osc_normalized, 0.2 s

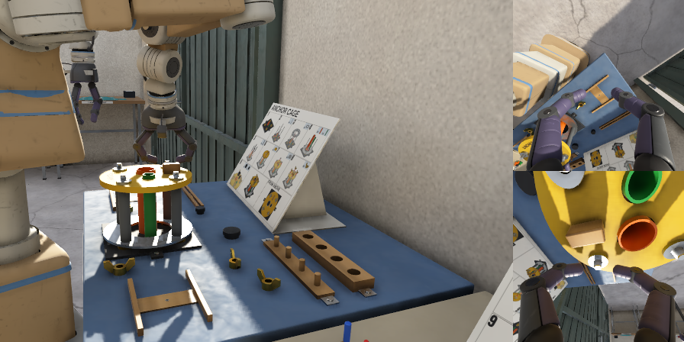R 341 -34 151, 22 27 -94, -78 62 -1, 40, tips 0 -29 130, 0 28 131. L 307 301 221, 0 0 -100, 86 50 0, 38, tips 0 28 146, 0 -27 146. Base. Camera -174 -821 367, 70 68 -24, 70 -71 3

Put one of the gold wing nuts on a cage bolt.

[-0.007, 0.001, 0.138, 0.000, 0.000, 0.000, 0.36, 0.000, 0.000, 0.000, 0.000, 0.000, 0.000, 0.000, 0.000, 0.000, 0.000, 0.000, 0.000, 0.40, 0.000, 0.000, 0.000, 0.000, 0.000, 0.000, 0.000, 0.000, 0.000]
